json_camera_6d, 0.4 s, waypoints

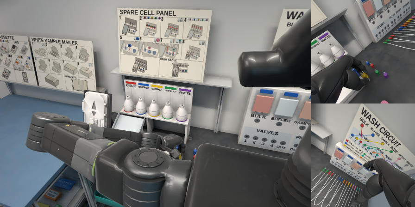R 550 -94 542, 2 85 53, 32 -51 80, 96, tips 15 -12 123, 21 106 124, 4 106 125, -13 107 122, -28 104 102. L 98 219 851, 28 75 60, -59 62 -51, 9, tips 15 -35 124, 23 -58 125, 6 -58 125, -10 -43 56, -22 -42 51. Base. Camera 1567, -2 -85 -53
{"right": {"position": [0.550, -0.094, 0.542], "rotation": [-0.946, -0.157, 0.283, 0.323, -0.507, 0.799], "gripper": 0.096, "thumb": [0.015, -0.012, 0.123], "index": [0.021, 0.106, 0.124], "middle": [0.004, 0.106, 0.125], "ring": [-0.013, 0.107, 0.122], "little": [-0.028, 0.104, 0.102]}, "left": {"position": [0.098, 0.219, 0.851], "rotation": [0.759, 0.207, -0.618, -0.588, 0.625, -0.513], "gripper": 0.009, "thumb": [0.015, -0.035, 0.124], "index": [0.023, -0.058, 0.125], "middle": [0.006, -0.058, 0.125], "ring": [-0.010, -0.043, 0.056], "little": [-0.022, -0.042, 0.051]}, "base": [0.000, 0.000, 0.000]}

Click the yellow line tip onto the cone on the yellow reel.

{"right": {"position": [0.551, -0.094, 0.542], "rotation": [-0.946, -0.157, 0.284, 0.324, -0.507, 0.799], "gripper": 0.096, "thumb": [0.015, -0.012, 0.123], "index": [0.021, 0.106, 0.124], "middle": [0.004, 0.106, 0.125], "ring": [-0.013, 0.107, 0.122], "little": [-0.028, 0.104, 0.102]}, "left": {"position": [0.071, 0.155, 0.880], "rotation": [0.915, 0.071, -0.397, -0.336, 0.681, -0.651], "gripper": 0.000, "thumb": [0.016, -0.045, 0.121], "index": [0.022, -0.054, 0.124], "middle": [0.006, -0.053, 0.123], "ring": [-0.010, -0.043, 0.056], "little": [-0.021, -0.042, 0.051]}, "base": [0.000, 0.000, 0.000]}
